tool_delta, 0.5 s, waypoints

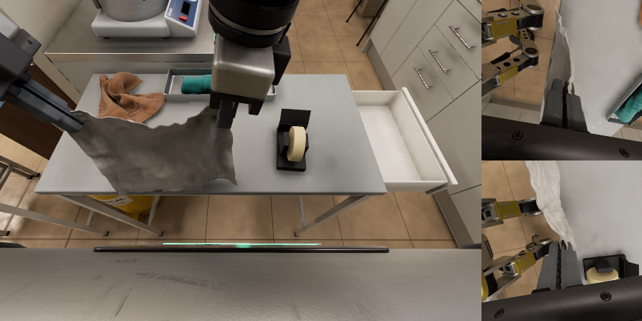R -22 215 182, -21 98 0, 0 0 100, 2. L -241 225 182, 29 96 0, 0 0 100, 2. Base. Head 0 62. Camera 1252, 0 88 47, 100 0 0

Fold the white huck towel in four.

R496544520500500500503 L506544520500500500498 E501500
